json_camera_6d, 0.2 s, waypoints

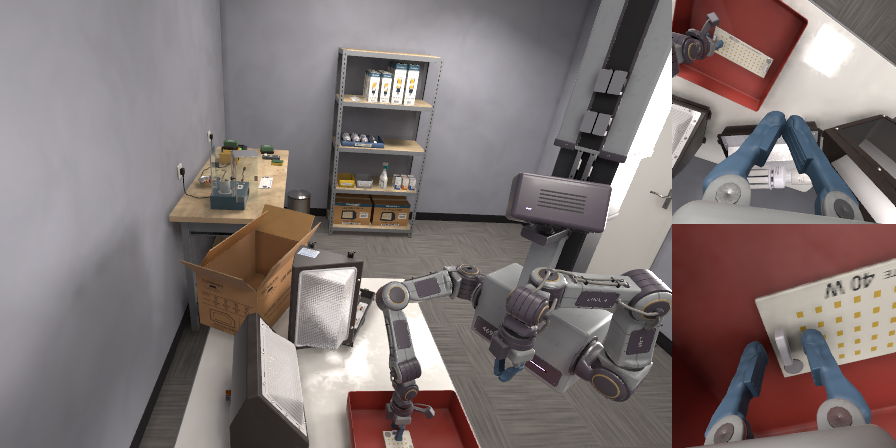R 191 642 1225, -7 92 39, 9 40 -91, 30. L 357 319 841, -8 90 43, 33 43 -84, 0. Base. Camera 1123, 8 -90 -44
{"right": {"position": [0.191, 0.642, 1.225], "rotation": [0.994, 0.031, 0.108, 0.087, 0.397, -0.914], "gripper": 0.030}, "left": {"position": [0.357, 0.319, 0.841], "rotation": [0.939, -0.079, 0.335, 0.335, 0.434, -0.837], "gripper": 0.000}, "base": [0.000, 0.000, 0.000]}

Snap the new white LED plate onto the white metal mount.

{"right": {"position": [0.192, 0.624, 1.216], "rotation": [0.994, 0.026, 0.106, 0.088, 0.393, -0.915], "gripper": 0.034}, "left": {"position": [0.356, 0.319, 0.841], "rotation": [0.941, -0.069, 0.331, 0.327, 0.433, -0.840], "gripper": 0.001}, "base": [0.000, 0.000, 0.000]}
